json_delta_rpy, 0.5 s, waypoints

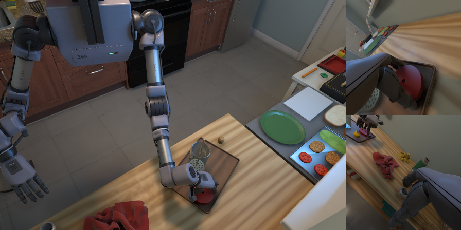R 440 -300 198, 0 0 -100, 86 50 0, 96, tips 15 -12 123, 26 105 124, 5 106 125, -16 106 122, -40 102 103. L 580 333 23, 0 0 -100, 0 -100 0, 95, tips 14 8 124, 26 -102 125, 5 -102 125, -15 -96 122, -38 -95 107. Base. Camera 927 12 998, -63 25 -74, 30 95 7

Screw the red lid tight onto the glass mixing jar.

{"right": {"position": {"x": -0.2, "y": -0.1, "z": 0.8}, "thumb": {"thumb_x": -0.1, "thumb_y": 0.1, "thumb_z": 0.0}, "index": {"index_x": 0.0, "index_y": -0.1, "index_z": 0.0}, "middle": {"middle_x": 0.0, "middle_y": -0.1, "middle_z": 0.0}, "ring": {"ring_x": 0.0, "ring_y": -0.1, "ring_z": 0.0}}, "left": {"position": {"x": -3.3, "y": 6.3, "z": 30.0}, "rotation": {"roll": -0.1, "pitch": -0.5, "yaw": -0.2}, "grip": 0.83, "thumb": {"thumb_x": 1.1, "thumb_y": -17.0, "thumb_z": 2.8}, "index": {"index_x": -0.9, "index_y": 11.1, "index_z": 2.1}, "middle": {"middle_x": 0.0, "middle_y": 7.3, "middle_z": 0.3}, "ring": {"ring_x": 0.0, "ring_y": 1.5, "ring_z": 0.1}, "little": {"little_x": 0.2, "little_y": 0.7, "little_z": 0.4}}, "base": {"forward": -0.1, "left": 0.3, "turn_left": 0.0}}
